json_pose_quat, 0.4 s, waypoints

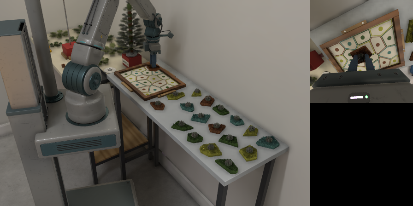R 402 371 863, 0 -1 -100, 5 -100 1, 21. Camera 96 -1091 1621, 17 81 -55, 98 -21 -1
{"arm": {"position": [0.402, 0.371, 0.863], "rotation": [0.006, 1.000, 0.024, 0.000], "gripper": 0.021}}

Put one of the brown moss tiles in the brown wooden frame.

{"arm": {"position": [0.404, 0.463, 0.857], "rotation": [0.000, 1.000, -0.011, 0.002], "gripper": 0.020}}
